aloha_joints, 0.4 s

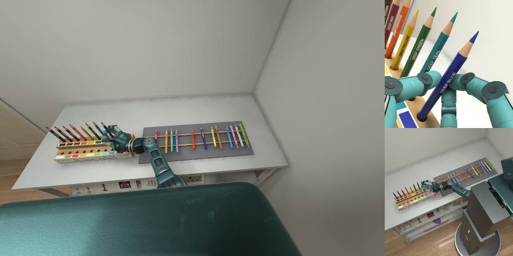R joints -115 36 47 93 -60 -7, -337 551 135, -71 71 -2, 71 71 0, 8, tips 0 -19 152, 8 4 152, -8 4 152. Torso joints 569. Base. Head 85 52. Camera 37 75 717, 5 61 -79, 100 -9 0
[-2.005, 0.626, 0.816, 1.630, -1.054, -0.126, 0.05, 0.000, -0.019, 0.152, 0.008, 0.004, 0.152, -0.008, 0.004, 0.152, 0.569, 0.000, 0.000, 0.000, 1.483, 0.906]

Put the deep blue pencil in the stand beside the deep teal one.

[-2.005, 0.659, 0.682, 1.685, -1.063, -0.240, 0.00, 0.000, -0.014, 0.150, 0.004, 0.003, 0.150, -0.004, 0.003, 0.151, 0.569, 0.000, 0.000, 0.000, 1.481, 0.907]
